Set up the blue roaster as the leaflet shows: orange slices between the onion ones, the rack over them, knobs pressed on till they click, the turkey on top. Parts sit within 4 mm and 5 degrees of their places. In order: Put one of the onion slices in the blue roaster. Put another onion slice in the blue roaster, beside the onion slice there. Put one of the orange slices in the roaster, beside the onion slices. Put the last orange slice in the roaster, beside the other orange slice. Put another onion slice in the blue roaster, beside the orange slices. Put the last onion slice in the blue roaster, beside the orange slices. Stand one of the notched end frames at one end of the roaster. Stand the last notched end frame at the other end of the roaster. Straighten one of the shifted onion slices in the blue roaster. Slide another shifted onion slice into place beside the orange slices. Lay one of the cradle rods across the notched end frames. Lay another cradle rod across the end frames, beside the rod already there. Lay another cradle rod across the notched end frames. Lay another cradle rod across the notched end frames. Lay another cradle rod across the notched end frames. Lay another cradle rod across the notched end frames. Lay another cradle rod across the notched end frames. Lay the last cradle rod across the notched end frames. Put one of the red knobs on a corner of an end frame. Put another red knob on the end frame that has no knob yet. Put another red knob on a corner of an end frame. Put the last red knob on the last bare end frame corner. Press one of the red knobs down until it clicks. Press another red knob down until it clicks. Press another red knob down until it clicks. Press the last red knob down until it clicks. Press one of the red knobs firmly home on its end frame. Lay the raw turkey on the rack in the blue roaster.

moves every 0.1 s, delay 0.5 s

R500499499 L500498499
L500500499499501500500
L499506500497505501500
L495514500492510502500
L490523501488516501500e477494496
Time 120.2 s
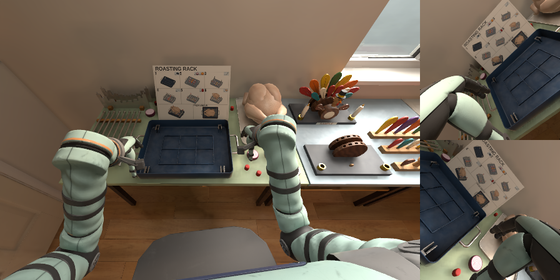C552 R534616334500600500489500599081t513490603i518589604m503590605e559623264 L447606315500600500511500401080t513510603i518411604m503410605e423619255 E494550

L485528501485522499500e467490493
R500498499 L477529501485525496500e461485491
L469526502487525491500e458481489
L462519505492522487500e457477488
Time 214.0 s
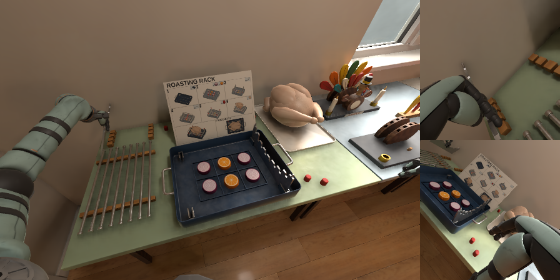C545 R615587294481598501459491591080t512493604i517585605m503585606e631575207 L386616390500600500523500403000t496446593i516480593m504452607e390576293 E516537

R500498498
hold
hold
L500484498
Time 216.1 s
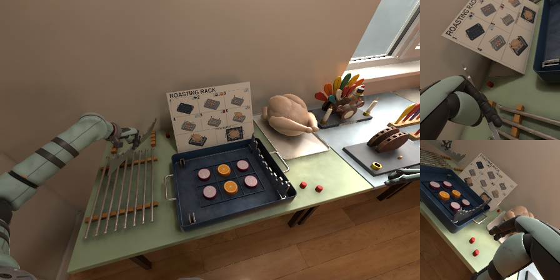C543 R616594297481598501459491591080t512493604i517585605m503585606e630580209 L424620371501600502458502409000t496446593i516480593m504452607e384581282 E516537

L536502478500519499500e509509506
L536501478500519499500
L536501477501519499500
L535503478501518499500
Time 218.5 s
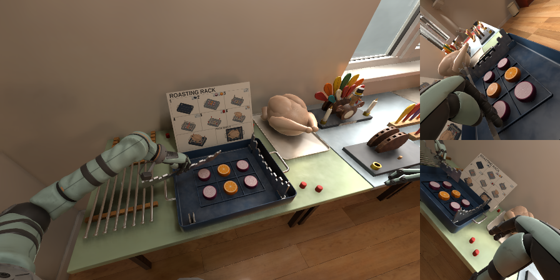C543 R616594297481598501459491591080t512493604i517585605m503585606e630580209 L473625341511599501409510460000t496446593i516480593m504452607e393594285 E516537

L500495498499483493500
L500495498499483493500
L501495498500484493500
L501495498500484494500
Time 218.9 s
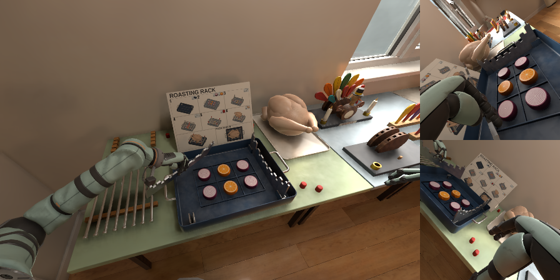C543 R616594297481598501459491591080t512493604i517585605m503585606e630580210 L474623341520598503422518440000t496446593i516480593m504452607e392599278 E516537

L500495498499483494500
L500495498499483493500e520521485
L501495498500483493500
L501495498500483493500
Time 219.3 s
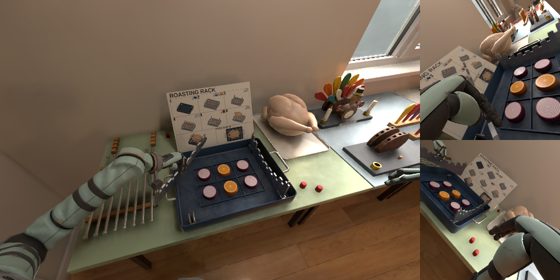C543 R616594297481598501459491591080t512493604i517585605m503585606e630580210 L474621341530595509446525420000t496446593i516480593m504452607e395605272 E516537

L501495498499484493500
L500496498499484494500t518489494i499500500
L501501498499483494500t519488493
L501514499499484494500m500511494
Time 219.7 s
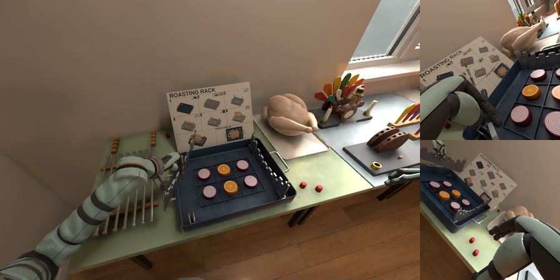C543 R616594298481598501459491591080t512493604i517585605m503585606e630580210 L475620341537592516471528409000t496446592i516480593m504452607e401613265 E516537

L500527499499487495500i500501500m500511494
L500529498500493497500t516500503i501492506m500507497
L499524498t516499503i501494505
L499514499500499500500t515501503i501495503m499506497
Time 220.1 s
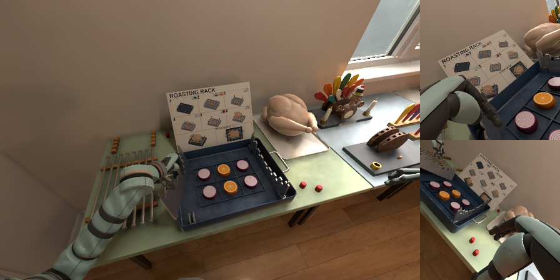C543 R616594298481598501459491591080t512493604i517585605m503585606e630580210 L475618341541588525498528404000t498443591i515480593m504459603e412621259 E516537

Lt513506505i501494503m499503498
Lt513511507i501493503m499501499
Lt513511507i501493503m500500499
Lt512512508i501494503m500499500
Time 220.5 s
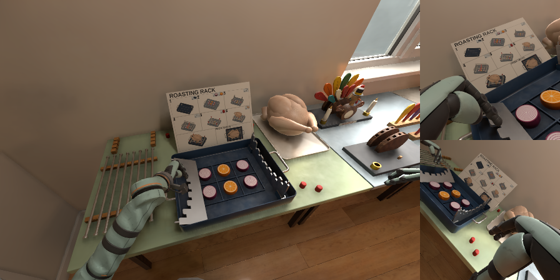C543 R616594298481598501459491591080t512493604i517585605m503585606e630580210 L475626341542585531518526405000t499443592i515478595m505458604e420626250 E516537

Lt512515509i501495503m500497500
L498499500t511515509m500497500
Lt511514507
Lm500498500
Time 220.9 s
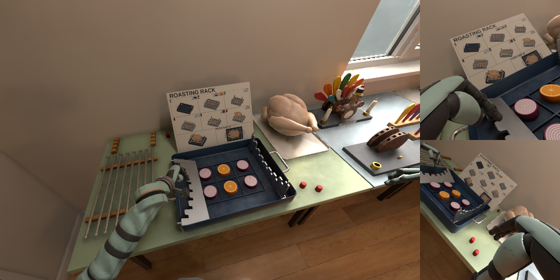C543 R616594298481598501459491591080t512493604i517585605m503585606e630580210 L476632341542585532519526405000t499447594i516469601m505459604e420626248 E516537

Lt510513505m500497501
Lt510513505
Lm500497502
L499498499500502501500t504513505i500497501m501496502
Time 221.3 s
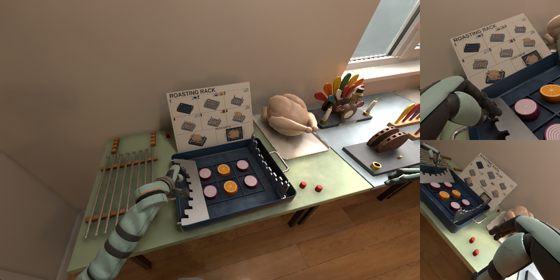C543 R616594298481598501459491591080t512493604i517585605m503585606e630580210 L475632342542585532519526405000t500451597i518462604m506457604e420626248 E516537

L499498499500505503500t505520506i500489502m501489503
L498499499500509505500t505527505i500481502m501480502
L498500500499513507500t506523503i500480502m499482501
L499499500499516508500t505514501i500484500m499490499e472484522
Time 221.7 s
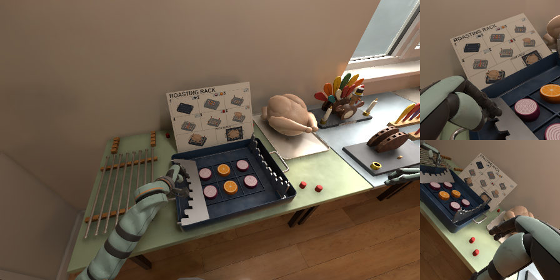C543 R616594298481598501459491591080t512493604i517585605m503585606e630580210 L475632342542585532519526405000t501454596i518463604m506457605e420626248 E516537

L499499499499516508500t504506501i500492499m498497499
L499499499499516508500t502501501m498501499
L499499499499516508500t501499501m499501499
L500499499499516508500t501498501m499501499
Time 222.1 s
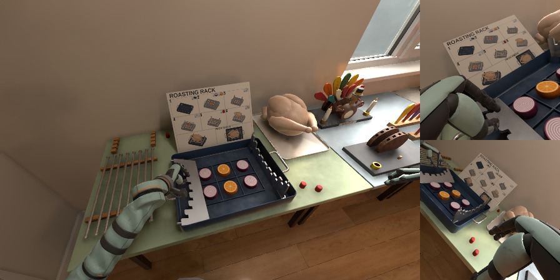C543 R616594298481598501459491591080t512493604i517585605m503585606e630580210 L475632341540587528507527404017t506476602i517451607m507442608e416625251 E516537

L500498499499516508500m499501499
L499499499499516509500
L499499499499516509500m500501500
L500499499499516508500t501499500m500501500
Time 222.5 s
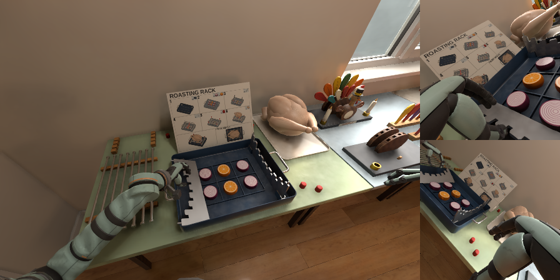C543 R616594298481598501459491591080t512493604i517585605m503585606e630580210 L475632341533593518480525405034t511485603i517440606m505437607e405618260 E516537

L500499499499516508500
L499499499500517507500t501499501
L498500499501517505500
L498501498502517502500
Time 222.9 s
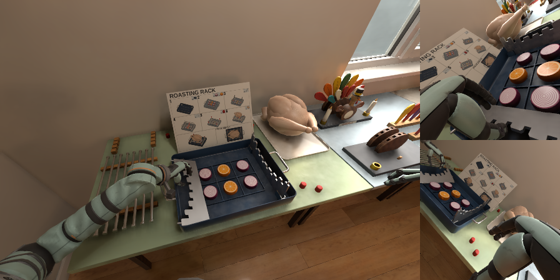C543 R616594298481598501459491591080t512493604i517585605m503585606e630580210 L475633340524597510455520413032t512483604i517440605m504438606e398609269 E516537

L497502497503518499500
L496503497504517496500
L496504497506516493500
L495504497506515491500e495501491
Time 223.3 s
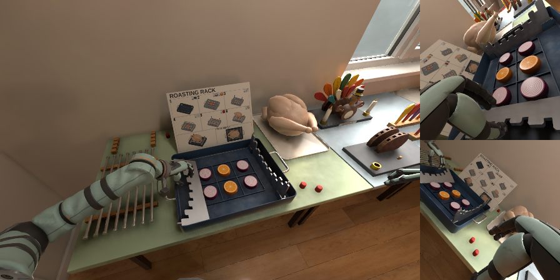C543 R616594298481598501459491591080t512493604i517585605m503585606e630580210 L475633340515599505435513425031t512483604i517440605m504439606e394601278 E516537

L495504497506513490500
L495505497506513489500
L496506498507513489500
L500509499506510491500
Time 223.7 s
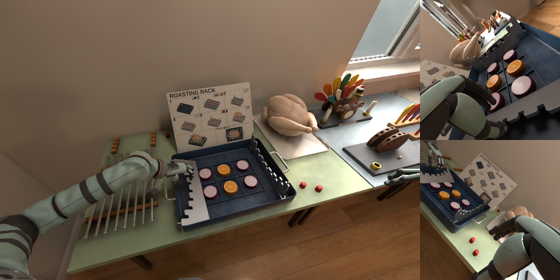C543 R616594298481598501459491591080t512493604i517585605m503585606e630580210 L474635339518598506416519448030t513482605i517440605m504439606e390595279 E516537

L507515500503506495500
L509514501502503498500
hold
hold
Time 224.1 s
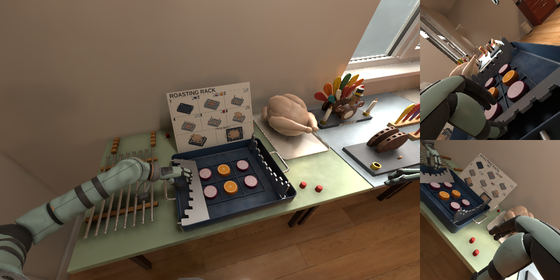C543 R616594298481598501459491591080t512493604i517585605m503585606e630580210 L472637338535593510412536469030t513482605i517440605m504439606e389597275 E516537

L499498499500500500500
hold
hold
L503504500
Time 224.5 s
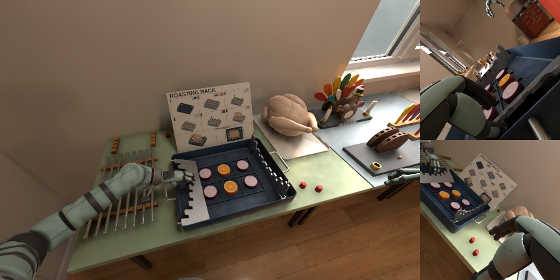C543 R616594298481598501459491591080t512493604i517585605m503585606e630580210 L475643339542590511413544478030t513482605i517440605m504439606e394604273 E516537

L506508501
L507510502
L508510502
L508509501
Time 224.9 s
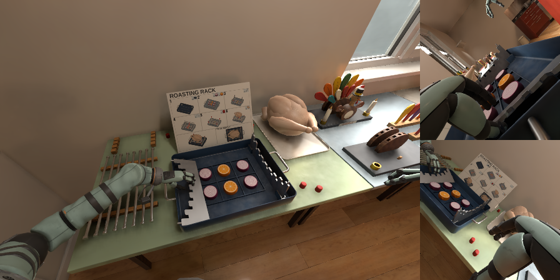C543 R616594298481598501459491591080t512493604i517585605m503585606e630580210 L475643339542590511413544478030t513482605i517440605m504439606e394604273 E516537

L506508501
L503504500
hold
hold
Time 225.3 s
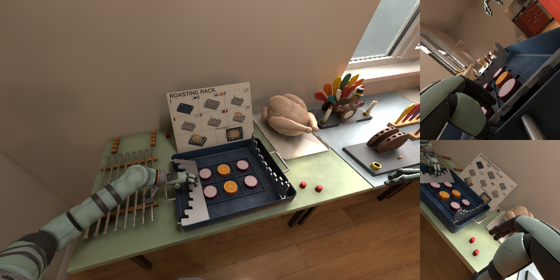C543 R616594298481598501459491591080t512493604i517585605m503585606e630580210 L478647340542590511413544478030t513482605i517440605m504439606e397606273 E516537

hold
L500497500500500499500t500494500i500506500m500506500
L500494500500500498500
L501492500501500496500t500494500i500506500m500506500
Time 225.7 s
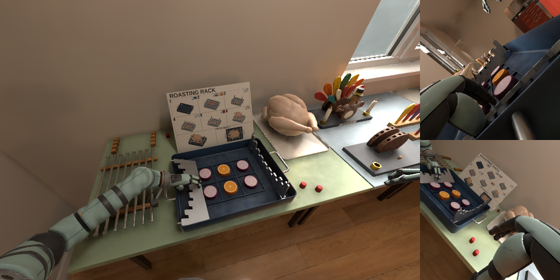C543 R616594298481598501459491591080t512493604i517585605m503585606e630580210 L480650340542590511413544478030t513482605i517440605m504439606e400609274 E516537

L502491500502500494500t500495500i500506500m500506500
L502491500502500493500t500500499i500506500m500506500
L502492500502500493500t500500499i500506499m500506499
L501494500501500495500i500506499m500506499
L500496500501500497500i500505500m500506500
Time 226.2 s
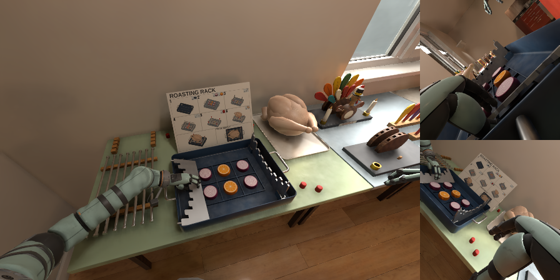C543 R616594298481598501459491591080t512493604i517585605m503585606e630580210 L481649341544589511414546478021t513478605i517445606m504444606e400609274 E516537

Li500504500m500505500
Lt500498500i500504500m500505500
L499498499t500492499i500502499m500501499
Lt501483496i500507497m500502498
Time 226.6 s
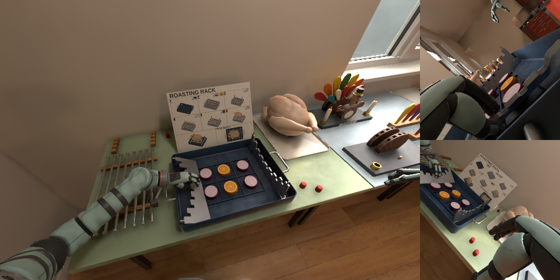C543 R616594298481598501459491591080t512493604i517585605m503585606e630580210 L482646341553584513419554479015t513479605i517452605m504451605e402611272 E516537

Lt502476492i499511494m500504497
Lt502478491i499511494m500504497
Lt502478491i499513493m500507497
hold
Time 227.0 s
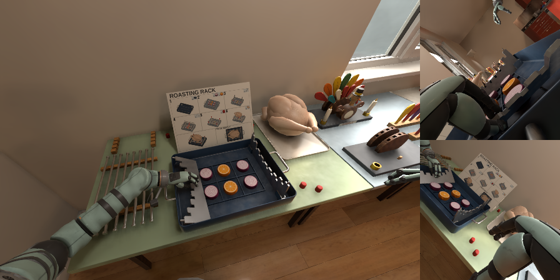C543 R616594298481598501459491591080t512493604i517585605m503585606e630580210 L482645341554583514420556480010t513480605i518457605m504457605e402612271 E516537

L499497500500500501500
L497492501499500503500
L496486501498500506500
L497484501498500509500
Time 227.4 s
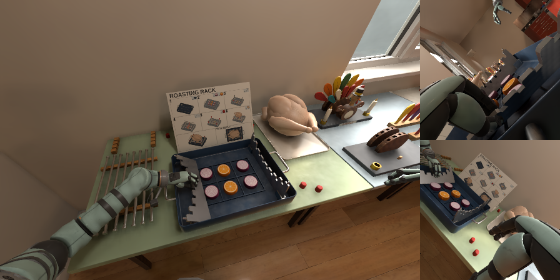C543 R616594298481598501459491591080t512493604i517585605m503585606e630580210 L482645341554583514420556480001t513472604i516459604m504458604e402612271 E516537

L497487500497500512500
L498488501496500513500
L498489501496500513500
L499490501497501513500
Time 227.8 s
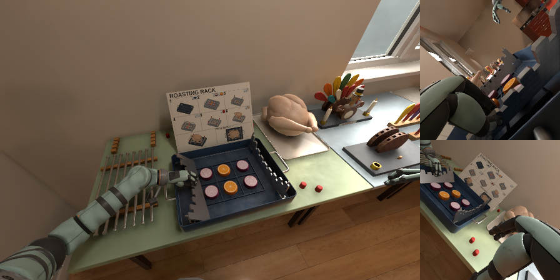C543 R616594298481598501459491591080t512493604i517585605m503585606e630580210 L481644341551585513418553479001t512472604i516459604m503459604e401611272 E516537

L499491501497501514500
L498491500496500514500
L499490500496500513500
L499490501497500513500t502480492i500514493m501506496
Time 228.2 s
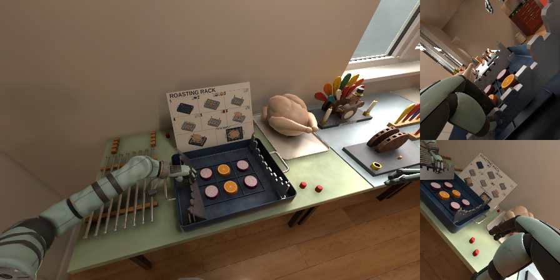C543 R616594298481598501459491591080t512493604i517585605m503585606e630580210 L480639342535593509410536477001t513472604i516459604m503459604e396601280 E516537

L499491501497500514500
L499491501496501514500
L498491501496501513500
L496493500497500513500
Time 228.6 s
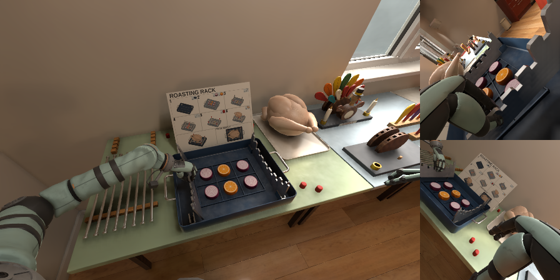C543 R616594297481598501459491591080t512493604i517585605m503585606e630580209 L479637342515599503404515476001t513472603i516459604m503459604e395592288 E516537

L494496499497500513500
L494498498497500510500
L495499498498500507500
L497499498
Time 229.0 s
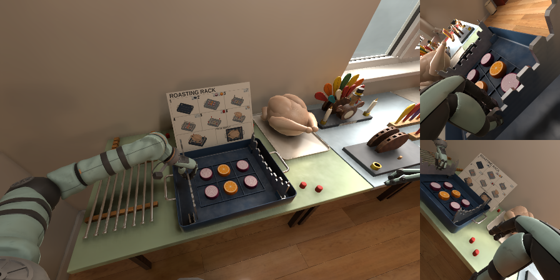C543 R616594297481598501459491591080t512493604i517585605m503585606e630580209 L478634343494600498403493477001t513472603i518459604m502458604e398585297 E516537

L499498499500500501500
hold
hold
Lt501481493m502508496
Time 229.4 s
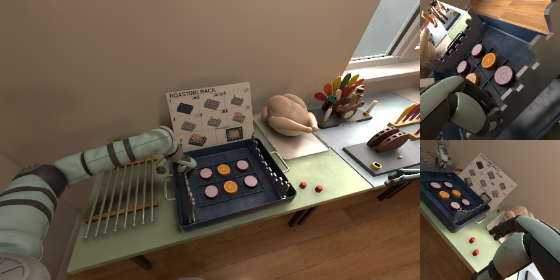C543 R616594297481598501459491591080t512493604i517585605m503585606e630580209 L475633343477597493406476477001t513472603i518459604m502458604e401580302 E516537

hold
L500498498
hold
L500498498
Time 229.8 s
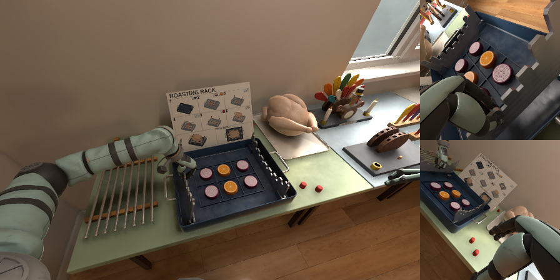C543 R616594297481598501459491591080t512493604i517585605m503585606e630580209 L474634343475597493406474477001t513472603i518459604m502458604e402580303 E516537

hold
hold
hold
L499498499502499497500
